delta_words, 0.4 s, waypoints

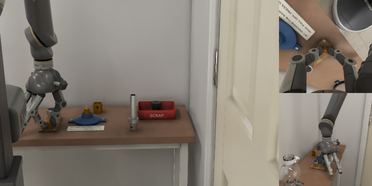R -303 537 1391, 0 100 0, -70 0 -71, 10, tips 0 -19 176, 30 124 158, 0 14 178, -30 124 158. Camera 570, 0 31 95, 100 1 0

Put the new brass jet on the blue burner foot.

R right 1 up 17 close 10t500518492i500487510m500473487r500487510
